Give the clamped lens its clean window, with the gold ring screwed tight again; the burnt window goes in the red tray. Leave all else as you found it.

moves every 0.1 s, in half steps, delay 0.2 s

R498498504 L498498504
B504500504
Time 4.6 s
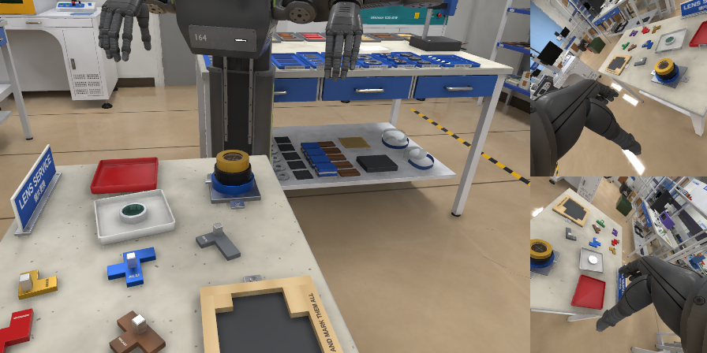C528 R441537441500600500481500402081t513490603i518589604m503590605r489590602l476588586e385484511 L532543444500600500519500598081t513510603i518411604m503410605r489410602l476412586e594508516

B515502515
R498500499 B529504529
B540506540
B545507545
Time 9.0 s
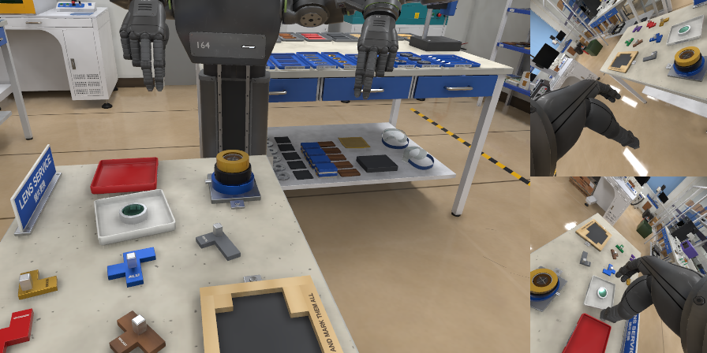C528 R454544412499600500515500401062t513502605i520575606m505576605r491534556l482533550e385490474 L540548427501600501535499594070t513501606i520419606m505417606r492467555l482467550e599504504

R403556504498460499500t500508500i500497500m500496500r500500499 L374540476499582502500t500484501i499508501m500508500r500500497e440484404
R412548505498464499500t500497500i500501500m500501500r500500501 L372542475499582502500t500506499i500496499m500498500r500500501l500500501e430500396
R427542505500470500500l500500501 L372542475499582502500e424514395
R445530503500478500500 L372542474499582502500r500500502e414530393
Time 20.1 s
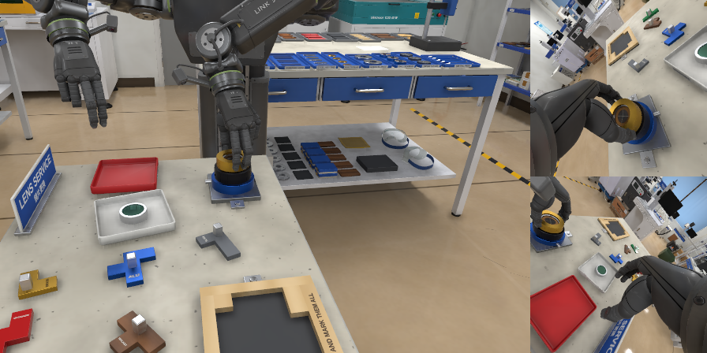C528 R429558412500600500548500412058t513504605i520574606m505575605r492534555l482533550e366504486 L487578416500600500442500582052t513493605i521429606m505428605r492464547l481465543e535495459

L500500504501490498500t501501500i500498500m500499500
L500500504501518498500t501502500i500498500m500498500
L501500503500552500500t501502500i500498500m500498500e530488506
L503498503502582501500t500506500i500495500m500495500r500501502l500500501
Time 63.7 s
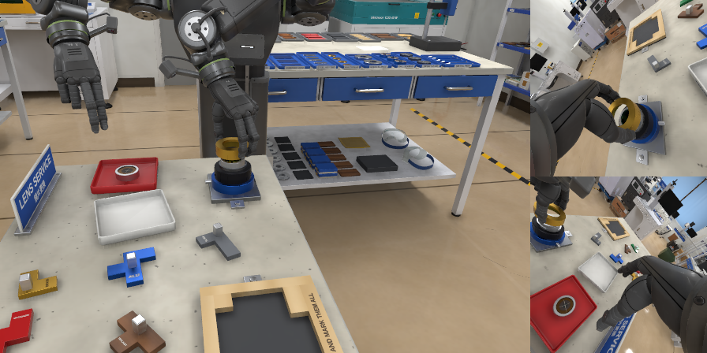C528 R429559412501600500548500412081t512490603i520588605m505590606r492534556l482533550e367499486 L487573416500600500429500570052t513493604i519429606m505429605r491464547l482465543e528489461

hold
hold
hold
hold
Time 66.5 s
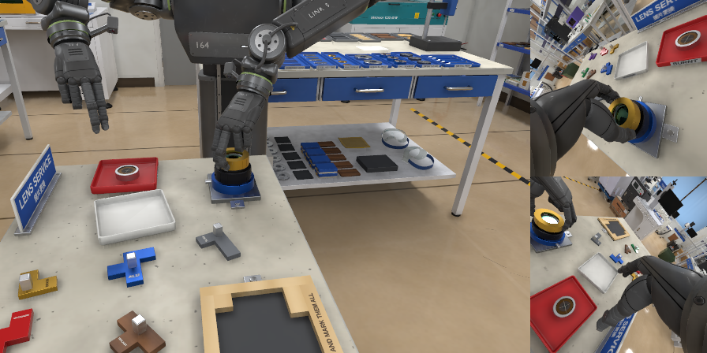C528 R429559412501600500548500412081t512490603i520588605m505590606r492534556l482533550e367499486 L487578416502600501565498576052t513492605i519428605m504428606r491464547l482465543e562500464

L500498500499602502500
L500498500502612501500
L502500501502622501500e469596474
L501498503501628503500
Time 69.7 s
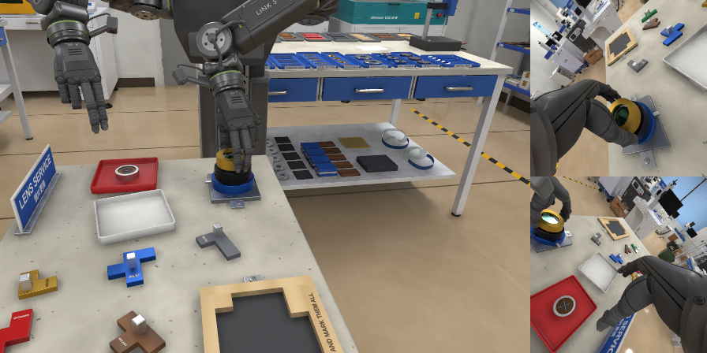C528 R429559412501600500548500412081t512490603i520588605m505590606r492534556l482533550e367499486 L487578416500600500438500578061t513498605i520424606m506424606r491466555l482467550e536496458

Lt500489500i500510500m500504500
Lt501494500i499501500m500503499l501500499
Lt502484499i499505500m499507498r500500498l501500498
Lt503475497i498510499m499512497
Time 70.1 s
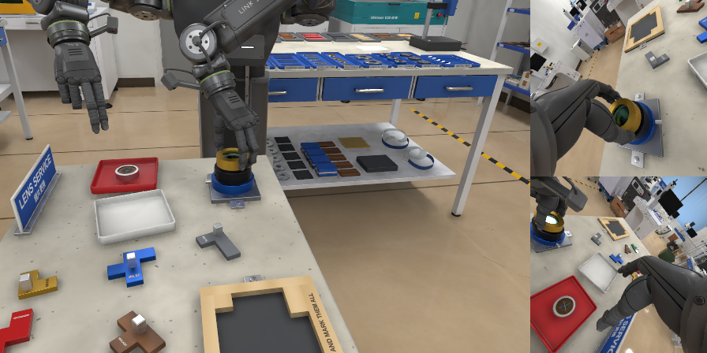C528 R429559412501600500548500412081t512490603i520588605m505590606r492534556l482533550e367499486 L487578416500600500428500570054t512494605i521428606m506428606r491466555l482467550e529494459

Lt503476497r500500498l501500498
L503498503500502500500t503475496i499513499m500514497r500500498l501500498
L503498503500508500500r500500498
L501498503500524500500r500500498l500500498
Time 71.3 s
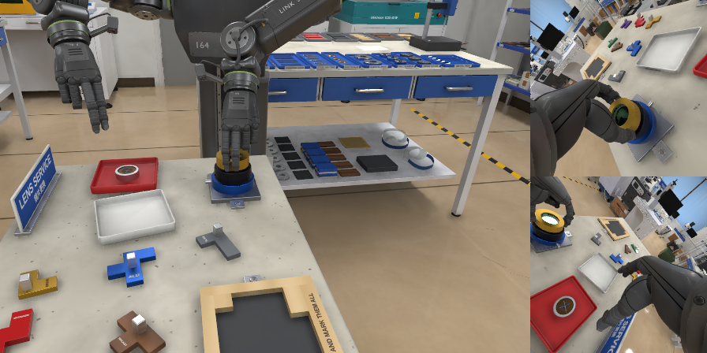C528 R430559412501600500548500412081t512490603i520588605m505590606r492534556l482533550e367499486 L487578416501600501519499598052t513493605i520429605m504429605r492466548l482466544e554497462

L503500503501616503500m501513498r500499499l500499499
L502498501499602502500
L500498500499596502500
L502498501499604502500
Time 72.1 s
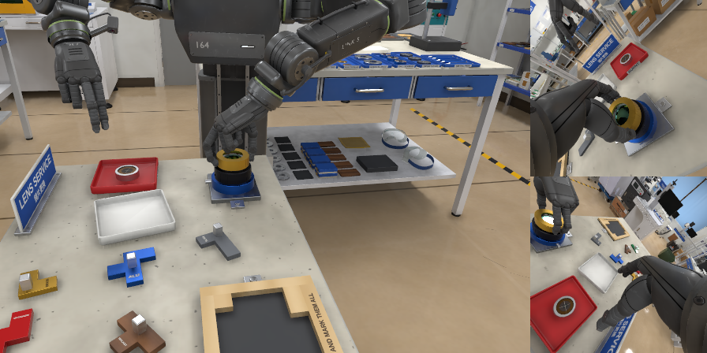C528 R429559412501600500548500412081t512490603i520588605m505590606r492534556l482533550e367499486 L487578416501600499600499503052t514492605i520428605m505428605r492465547l482465542e564517462

L498498504502600501500t498485498i499509499m501509498e410520467
L500498504502570501500t500496500i500502500m500502500
L500496504502542501500t500501500i500499500m500499500e450490484
L500496504502514501500t500501500i500499500m500499500
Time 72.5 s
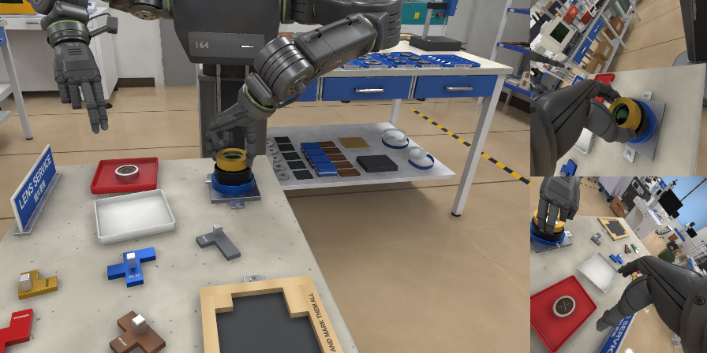C528 R429559412501600500548500412081t512490603i520588605m505590606r492534556l482533550e367499486 L487578416500600499583500444053t514493605i521427605m505427605r492465547l482465542e551522457

L500496504501486498500t500502500i500498500m500498500
L501498503501454498500t500502500i500497500m500498500
L501498503500424500500t500506500i500495500m500495500r500500501l500500501
L501498503500398500500t499505500i499497500m500497500r500502503l500502504e575468529
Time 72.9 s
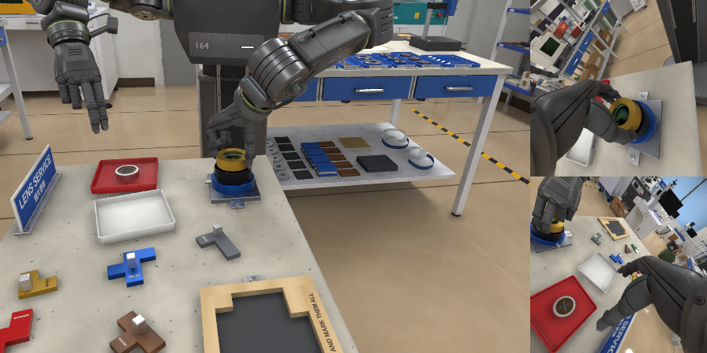C528 R429559412501600500548500412081t512490603i520588605m505590606r492534556l482533550e367499486 L487578416501600500584499446058t514495605i521425605m505425606r492465547l482465542e551521457

L503498503499380502500t499503500i499499500r500501505l500501503
L501498503499372502500t499500500r500501503l501501505e550416531
L498498504499378502500i500501500r500500502
L498496504498402504500r500500502l501501503
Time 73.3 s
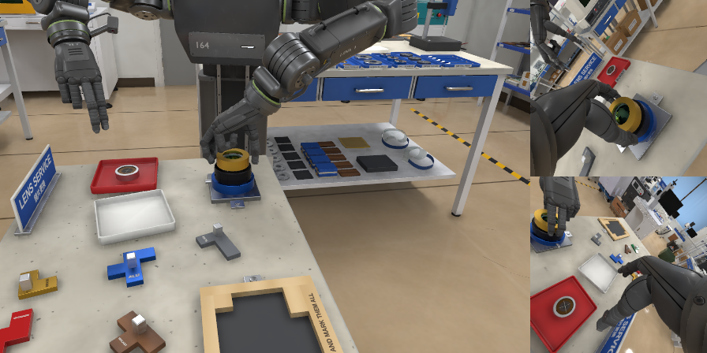C528 R430559412501600500548500412081t512490603i520588605m505590606r492534556l482533550e367499486 L487578416502600500600498509065t513500605i520422605m505422606r492466551l482466546e563513462

L498496506498426504500e448386511
L498498504499444502500r500500502l500500501
L503498503502450501500r500500502l500500501e412402509
L503498503502452501500e441442506
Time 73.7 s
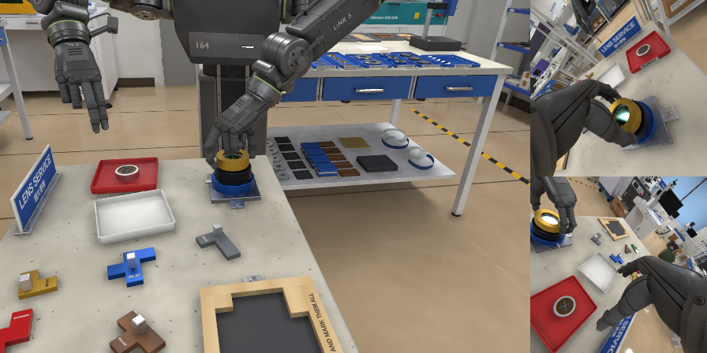C528 R430559412501600500548500412081t512490603i520588605m505590606r492534556l482533550e367499486 L487578416500600499581500559065t513499605i520422605m505422606r492466554l482467549e557493465

L501500507503434499500e506512496
L498500504500408500500r500500501e546576482
L503498499497382501500e530586474
L505494493495368502500
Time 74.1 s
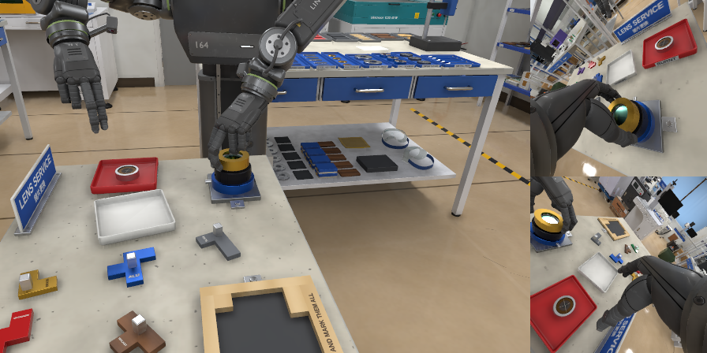C528 R429559412501600500548500412081t512490603i520588605m505590606r492534556l482533550e367499486 L487579417502600502558497582065t513499605i520422605m505422606r492466555l482467550e554490465

L501494498496366500500
L497496501498366499500e404508471
L498498504498374499500e392498478
L500500504499386497500e388482489
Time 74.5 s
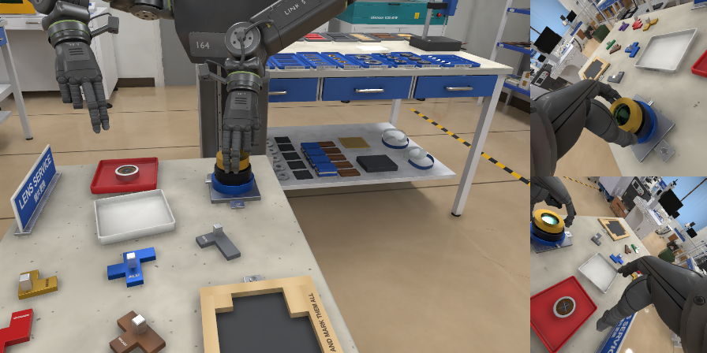C528 R430559412501600500548500412081t512490603i520588605m505590606r492534556l482533550e367499486 L487578416500600501484499599065t513499605i520422605m505422606r492466556l482467550e548498460

L500500504499412497500t500495500i500506500m500506500e406482496
L501498503501440498500t500489500i500512500m500511500e428484501
Lt500489500i500512500m500512500
L501498503500496500500t500498500i499500500m500500499
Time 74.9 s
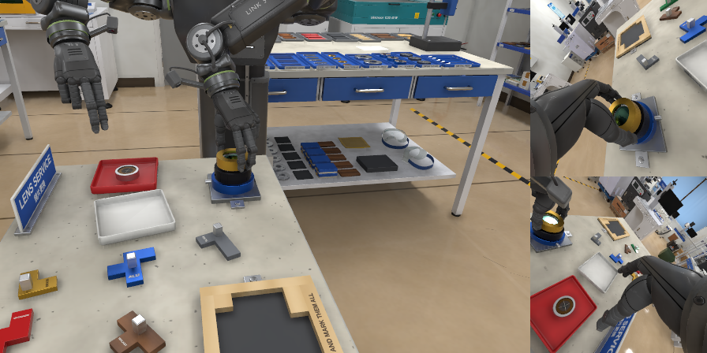C528 R429559412501600500548500412081t512490603i520588605m505590606r492534556l482533550e367499486 L487578416500600500431500573054t512495605i520428605m505428606r492466556l482467550e532495459

L501498503500528500500t501491500i499503500m500504499r500500499l500500499e511488505
L501498503500558500500t502481499i499508500m500508498r500500497l500500498
L503498503502588501500t502475497i499513499m500512498e580506505
L503498503499610502500l501500498
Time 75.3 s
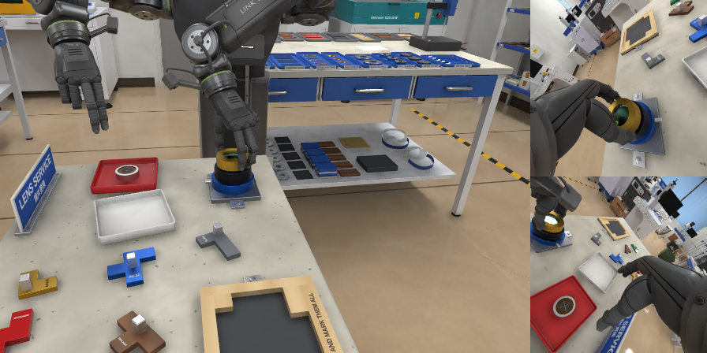C528 R429559412501600500548500412081t512490603i520588605m505590606r492534556l482533550e367499486 L487578416501600500441500580053t513494605i520428606m505428605r492466554l482467549e532493459

L501498503499626502500t501476496i499514498m500513497r500500498l501499498e627532513
L501498503499632502500r500500498
L501498503500634500500i499513499m500512498r500500498l500500498e612542522
L502498505502634501500
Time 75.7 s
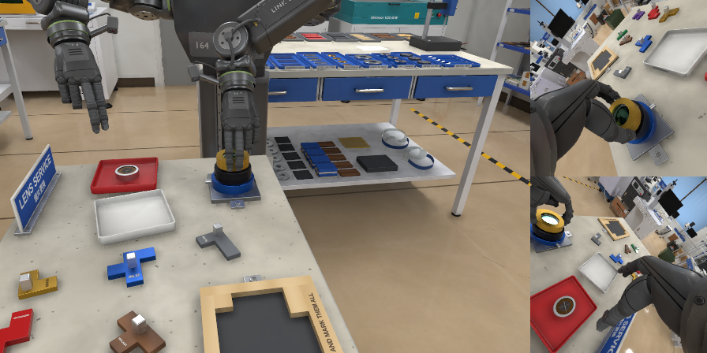C528 R430559412501600500548500412081t512490603i520588605m505590606r492534556l482533550e367499486 L487578416500600500505500600052t513494605i520429605m505429605r492466552l483467547e551496461

L503498503500624500500r500500498l500500498
L502498501499610502500e533520509
L500498500498598504500
L500498500501600503500i499515499r499499498l500499499
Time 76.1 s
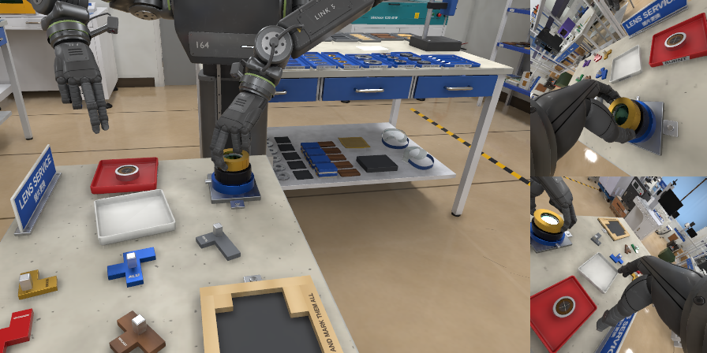C528 R429559412501600500548500412081t512490603i520588605m505590606r492534556l482533550e367499486 L487578416502600500576498565052t513493605i520428605m504428605r492466549l482467544e562499465

L502498501501608503500
L502498501501620503500
L501498503501628503500e450584469
L501498503499626502500t499476497i499514499r500499499l500499499
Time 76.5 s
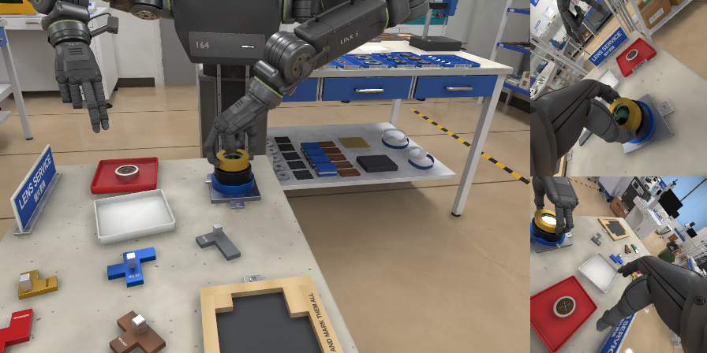C528 R430559412501600500548500412081t512490603i520588605m505590606r492534556l482533550e367499486 L487578416501600500599499516052t514493605i520428605m504429605r491465548l482466544e565515463

L500498504499616502500e409534463
L500496504500592500500t499488499i500507500m500506499e413508469
L501496503500564500500t501500500i500499500m500501500r500501501l500501501e431488478
Lt501501500m500499500
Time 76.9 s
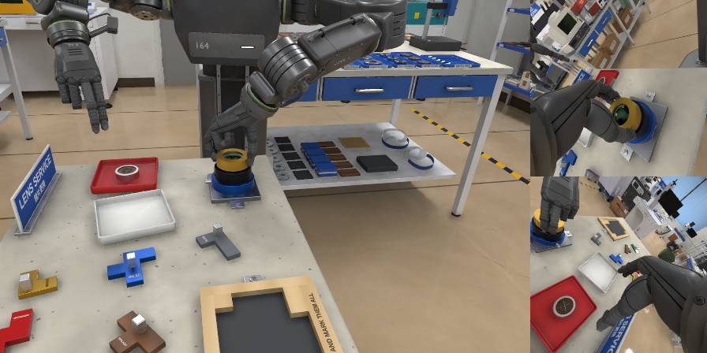C528 R429559412501600500548500412081t512490603i520588605m505590606r492534556l482533550e367499486 L487578416499600500587501450052t513493605i520428606m504429605r491465547l482465543e553523458

L501498503500506500500t501501500i500498500m500498500
L501498503501476498500t500501500i500498500m500498500
L503500503501446498500t500502500i500497500m500497500
L504500502499414497500t499505500i500495500m500496500r500500502l501501502
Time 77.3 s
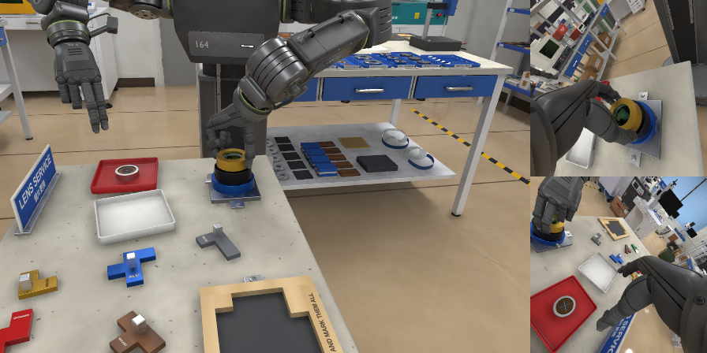C528 R429559412501600500548500412081t512490603i520588605m505590606r492534556l482533550e367499486 L487578416500600500581501442057t514496605i520426606m504427605r492466548l481466544e550521457

L503498503498390499500t499504500i500498500m501497500r500502503l501502502e580466531
L501496503497378501500t499502500i500499500r500500505l501501504
L500496504499376502500r500500503e544412531
L498496504498386504500t499499500r500500502
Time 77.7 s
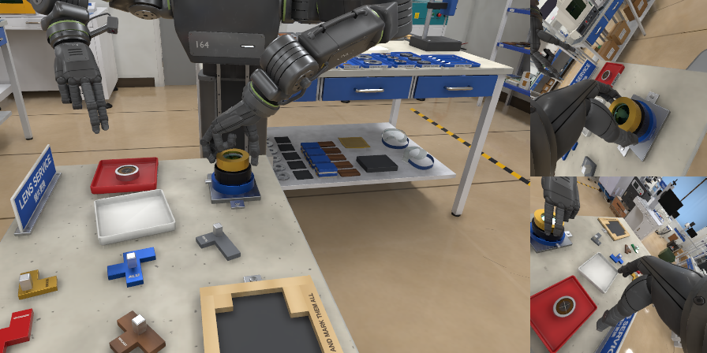C528 R430559412501600500548500412081t512490603i520588605m505590606r492534556l482533550e367499486 L487578416502600500600498495065t513500605i520423606m505423605r492467551l482467546e562516461

L498498504498410504500r500500502l500500502
L498498504498432504500e444390510
L499498502499446502500
L501498503502450501500r500500501l500500501e412406509
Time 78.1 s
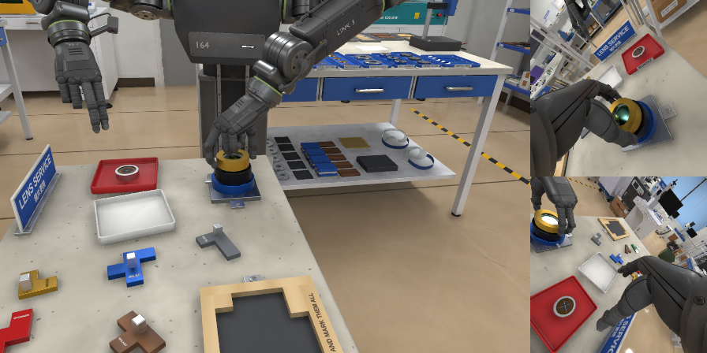C528 R429559412501600500548500412081t512490603i520588605m505590606r492534556l482533550e367499486 L487578416500600499586500551064t513500605i520423606m505423605r492467554l482467549e560497464

L502498505503448499500e453454504
L501500507503426499500e518530492
L501500503500398500500e548584479
L503496497496376500500
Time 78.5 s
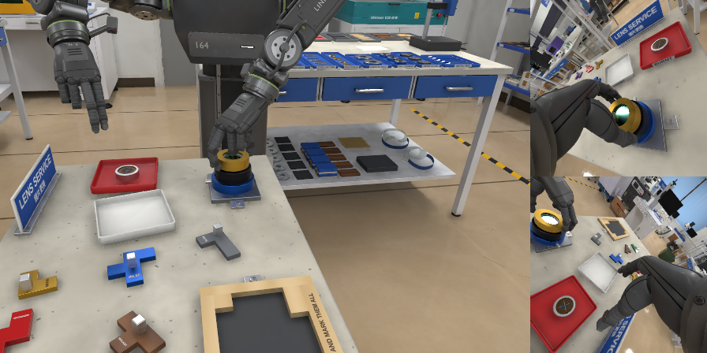C528 R429559412501600500548500412081t512490603i520588605m505590606r492534556l482533550e367499486 L487578417501600502566498575064t513499605i520423606m505423605r492467555l482467550e551487465

L504492495495366502500
L501494498496366500500e423520471
L497498501498366499500e398506473
L498500504499378497500e392498479
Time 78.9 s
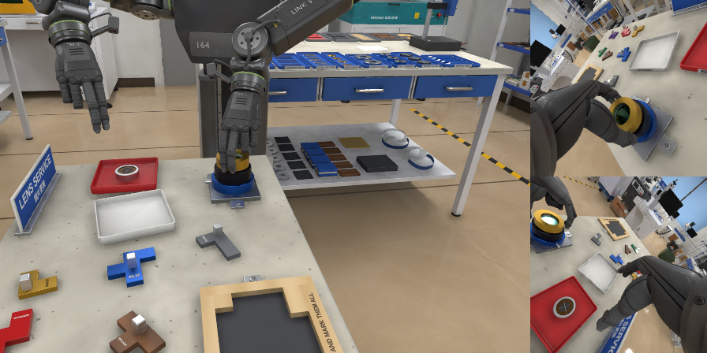C528 R430559412501600500548500412081t512490603i520588605m505590606r492534556l482533550e367499486 L487578416500600500488500599064t513499605i520423606m505423605r492467555l482467550e551497461

L500500504501392498500t500498500i500501500m500502500e392484490
L500500504500420500500t500493500i500507500m500508500e415484497
L501498503500448500500t500488500i500511500m500512500e436484502
L501498503500474500500t500489500i500511500m500511500
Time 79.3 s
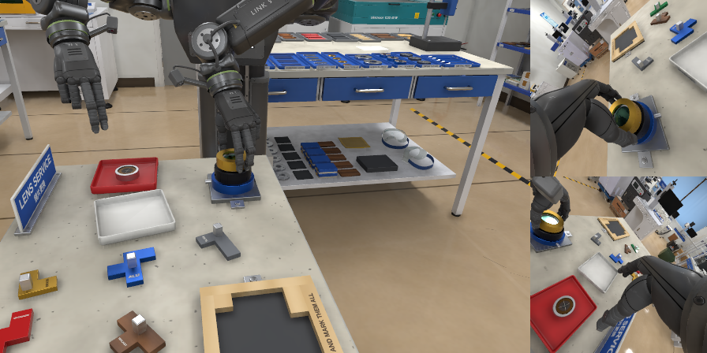C528 R429559412501600500548500412081t512490603i520588605m505590606r492534556l482533550e367499486 L487578416500600500437500578060t513497605i520425606m505425606r492467555l482467550e534495459

Lt500498500i499500500m500502499
L500498504500496500500t501488500i499503500m500505499r500499499l500500499
Lt502478497i499508499m500510497r500500497l501500498
L501498503t502475497i499511499m499513497
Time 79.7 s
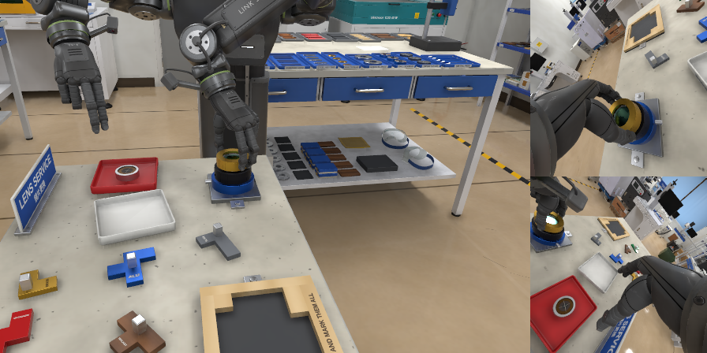C528 R429559412501600500548500412081t512490603i520588605m505590606r492534556l482533550e367499486 L487578416500600500429500570054t512494605i520428606m505428606r492466555l482467550e530494459

Lt502475496i499513499m499515497r500500498l501499498
L504498502500508500500r500500498l501500498
L503498503500516500500r500500498
L503498503500540500500r500500498l500500498
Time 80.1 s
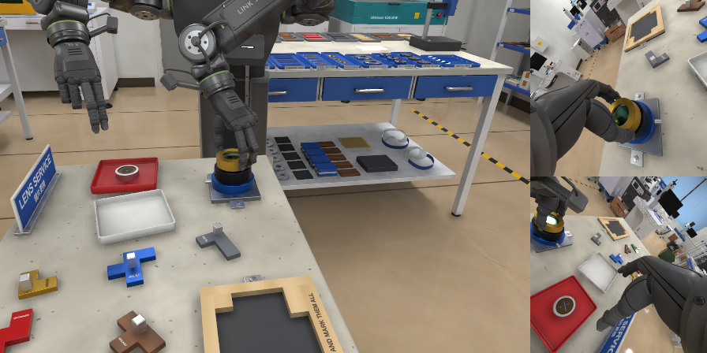C528 R429559412501600500548500412081t512490603i520588605m505590606r492534556l482533550e367499486 L487578416500600500430500571052t513493605i520429606m505428605r492466552l483467547e530494459

L501498503500568500500
L502498501500596500500t500476496r500500498l500500498e581500507
L501498503500616500500e611520509
L501498503499628502500
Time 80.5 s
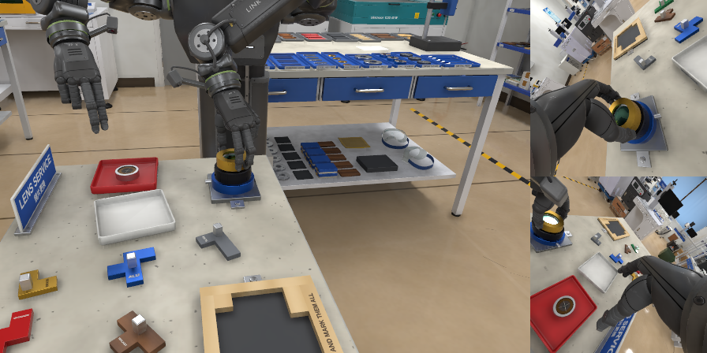C528 R429559412501600500548500412081t512490603i520588605m505590606r492534556l482533550e367499486 L487578416500600501456500590052t514493605i520429606m504428605r492466550l482467545e537493460

L503498503499632502500t500475496m501514497r500499499l500499499e622542520
L503498503499632502500e605540524
L503498503500632500500e580534522
L503498503499620502500
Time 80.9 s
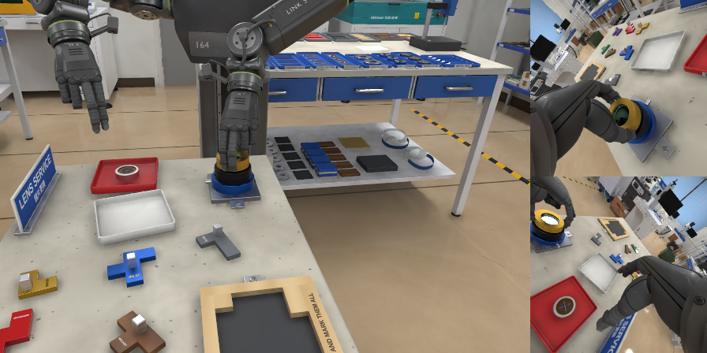C528 R430559412501600500548500412081t512490603i520588605m505590606r492534556l482533550e367499486 L487578416501600501531499595052t513493605i520429606m505428605r492466548l482466544e557498463

L502498501499608502500t500476496r499499499l500499499
L502498501499596502500
L500498500499602502500
L502498501501610503500e508604486
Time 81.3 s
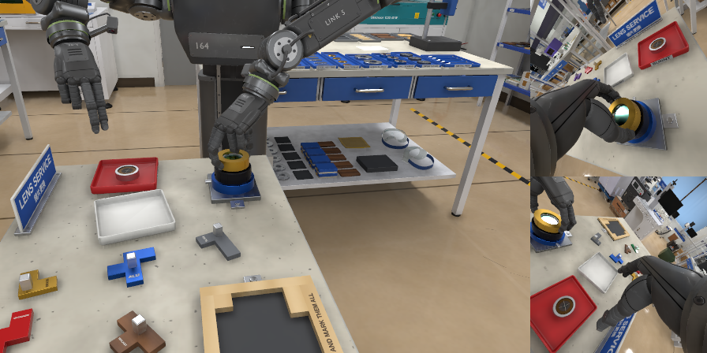C528 R429559412501600500548500412081t512490603i520588605m505590606r492534556l482533550e367499486 L487578416502600500583499556052t513493605i520429606m506428605r491465548l482465543e564503465

L502498501503622503500
L501498503503628503500
L501496503503622503500e420552463
L501496503504610502500t499479497i499511499m500512498r500499499
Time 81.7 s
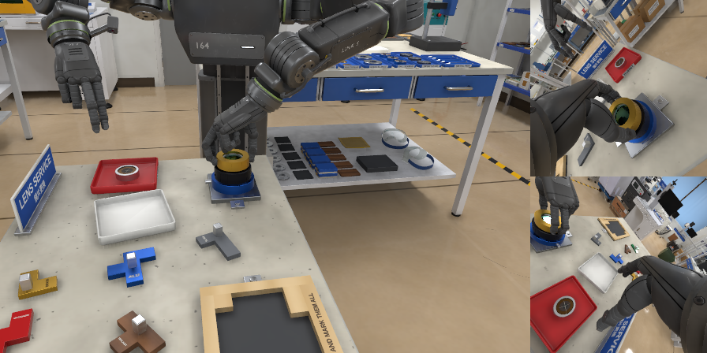C528 R429559412501600500548500412081t512490603i520588605m505590606r492534556l482533550e367499486 L487578416501600499600499491052t514492605i521428606m506428605r491465547l482465543e562519461

L501496503502582501500t499491500i499504500m500505500e419510471
L500496504502554501500t500501500i500499500m501500500r500501500e439496479
L501496503502524501500t500501500m500499500r500501501
L501496503502498501500t500502500i500499500m500499500
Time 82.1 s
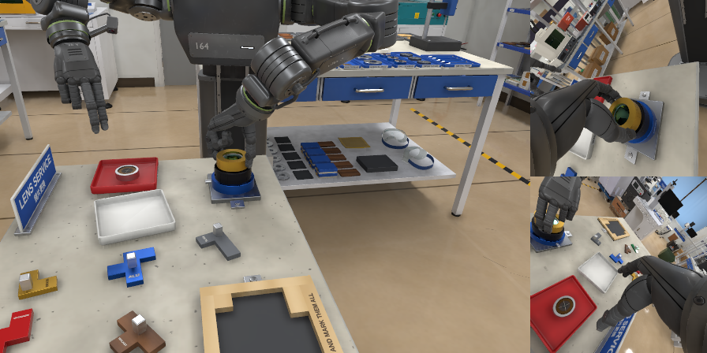C528 R429559412501600500548500412081t512490603i520588605m505590606r492534556l482533550e367499486 L487578416500600499581500441054t514493605i520427606m506427606r491464547l482465543e550522457

L501498503500466500500t500502500i500498500m500498500
L501498503500436500500t500504500i500495500m500496500
L501498503501406498500t499505500i500495500m500495500r500500503l500501501e575472529
L501498503500386500500t499503500i500497500m499498500r500501503l500502505
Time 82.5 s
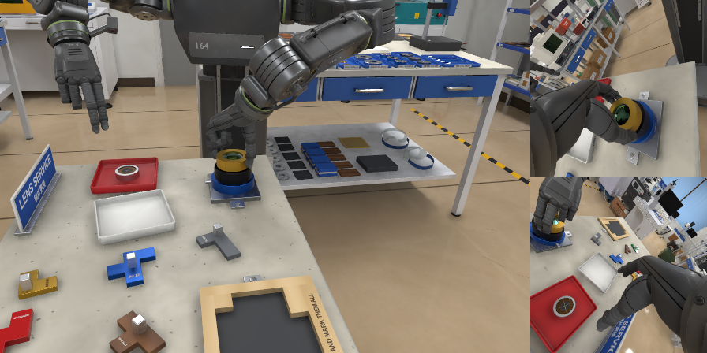C528 R429559412501600500548500412081t512490603i520588605m505590606r492534556l482533550e367499486 L487578416500600500591500458061t514497605i521423606m506423606r491465548l482465543e553521458

L500498504500374500500i499500500r500501506l500501503e564428535
L500498504499372502500
L498498504498392504500l501500501e490382520
L498496504498418504500r500500502
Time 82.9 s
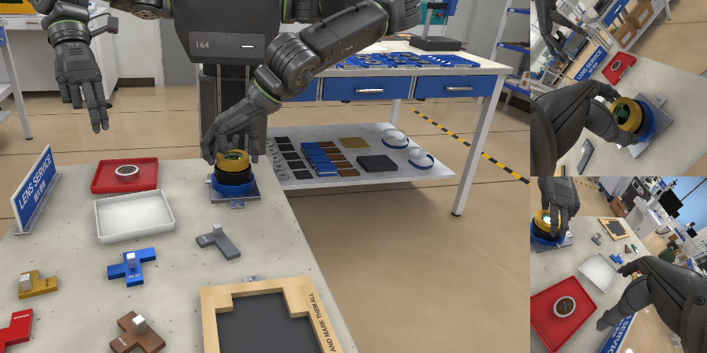C528 R430559412501600500548500412081t512490603i520588605m505590606r492534556l482533550e367499486 L487578416502600500598498520065t513499605i520422606m505422606r491466553l481467546e564510463

L498498504499440502500
L501498503500448500500l500500501e412396509
L503498503502452501500l500500501e427426509
L501500507502444501500l500500501e478482502
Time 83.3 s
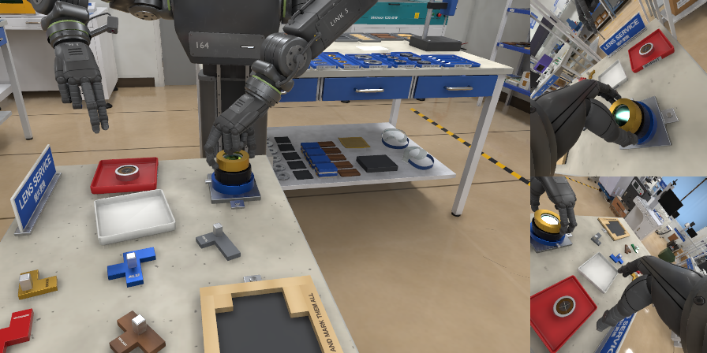C528 R429559412501600500548500412081t512490603i520588605m505590606r492534556l482533550e367499486 L487578416501600500581500559065t513499605i520422606m505422606r492466555l482467547e554490465

L500500506502418501500l500500501e538554487
R504498502 L500498500497390501500l500500501e545588475
L505494493496372500500l500500501
L504494495496366500500l500500501
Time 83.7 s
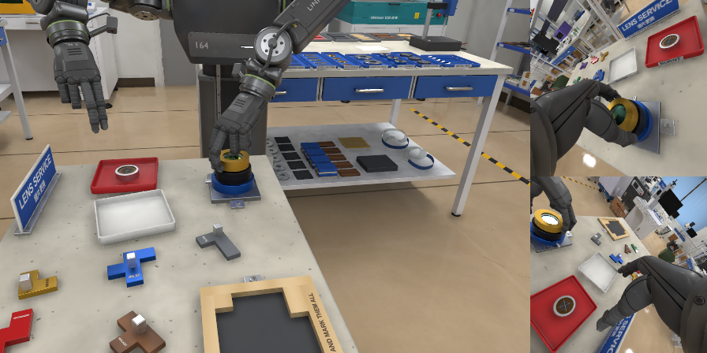C528 R429559412501600500548500412081t512490603i520588605m505590606r492534556l482533550e367499486 L487578417501600502548498587065t513499605i520422606m505422606r492466555l482467549e555493464

L500496500498366499500e413514471
L497498503498370499500e396502475
L498498504498382499500e388490484
L500498504499400497500t499497500i500503500m500503500e396482494
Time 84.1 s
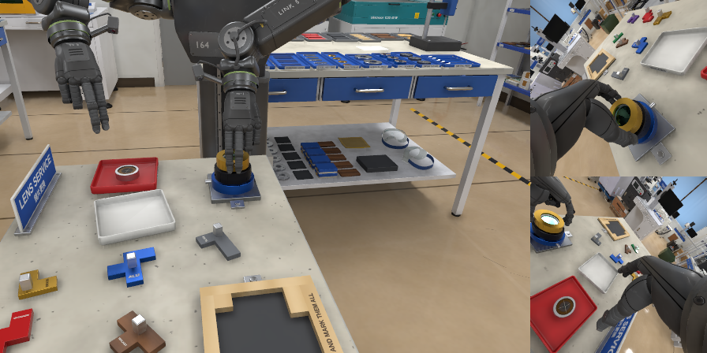C528 R429559412501600500548500412081t512490603i520588605m505590606r492534556l482533550e367499486 L487578416499600501473499596065t513499605i520422606m505422606r492466555l482467550e545497459

L501498503501428498500t499491500i500509500m500509500e420484500
L501498503501458498500t500489500i500511500m500512500e445488501
L501498503500488500500t500489500i500511500m500511500
L501498503500514500500t501495500i500501500m500502499
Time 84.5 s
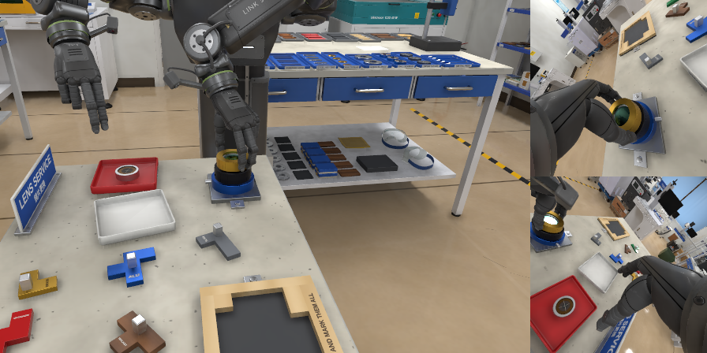C528 R429559412501600500548500412081t512490603i520588605m505590606r492534556l482533550e367499486 L487578416500600500431500573054t512495605i520428606m505428606r492466555l482467550e531495459

L501498503500546500500t502485499i499504500m500506498r500500498l501500498
L500500504500576500500t502476497i499509499m500510497e563502504
L501498503500604500500t502476497i499511499m500512497r500500497e597512507
L501498503500620500500t502475496i499513499m500514497l501500498e617524511
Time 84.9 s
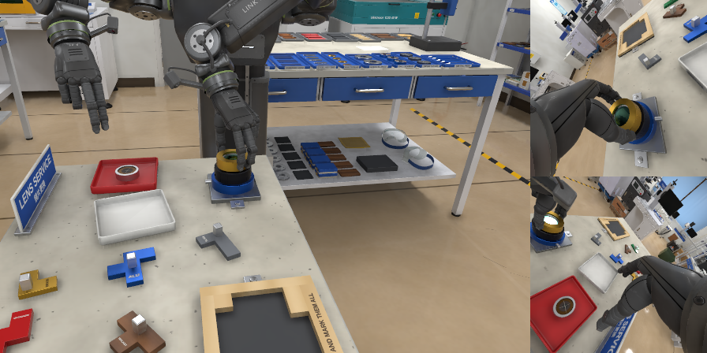C528 R429559412501600500548500412081t512490603i520588605m505590606r492534556l482533550e367499486 L487578416500600500447500585053t513493605i520428606m505428605r492466554l482467548e534493459

L502498501499628502500i499514499r500500498e621532517
L501498503499632502500r500500498l500500498e612534522
L503498503502632501500t501475496r500500498l500500498e594530523
L503500503502630501500
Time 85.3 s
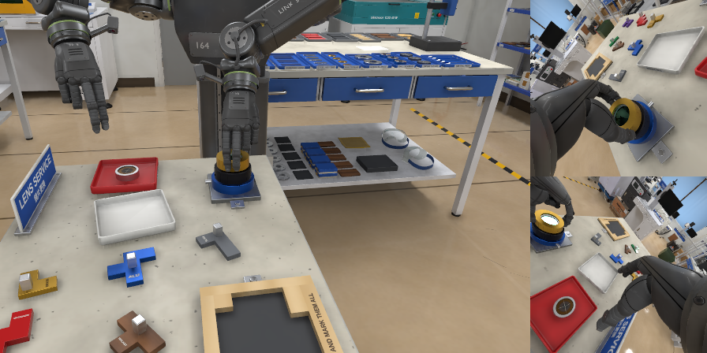C528 R430559412501600500548500412081t512490603i520588605m505590606r492534556l482533550e367499486 L487578416500600501517499599052t513493605i519428605m504429605r492467551l483467546e554497462

L501498503499616502500r500500498l500499498
L502498501498602504500e531538504
L500498500499596502500
L502498501499604502500t501476496r500499499l500499499
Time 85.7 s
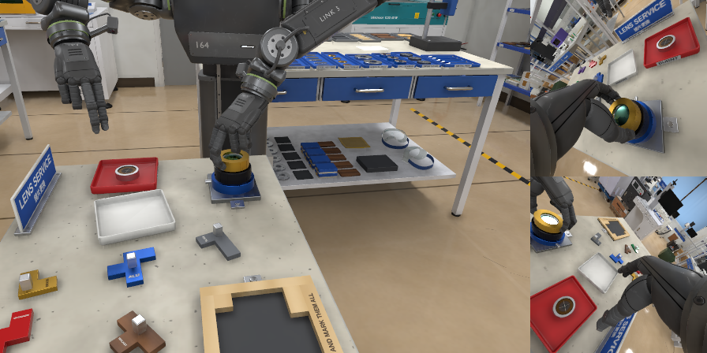C528 R429559412501600500548500412081t512490603i520588605m505590606r492534556l482533550e367499486 L487578416501600500577499563052t513493605i519428605m504429605r492467549l482466544e563500465

L501498503499616502500
L501498503501626503500e467594476
L501498503501628503500
L501498503502620501500t499476496r500499499
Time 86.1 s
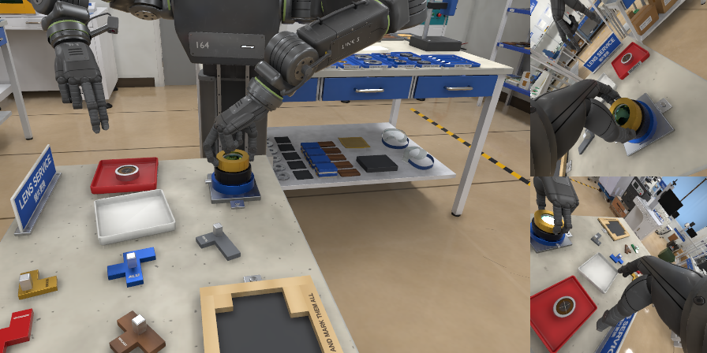C528 R430559412501600500548500412081t512490603i520588605m505590606r492534556l482533550e367499486 L487578416501600500600499505052t514493605i520428605m505429605r492466548l482465543e564517462

L500498504502604501500t499483498i500510499m501509498e408516466
L500498504500576500500t500495500i500503500m500503500r499500500
L501496503500546500500t501500500i500499500m500499500r500501501e447484482
L501496503500516500500t501501500i500498500m500499500
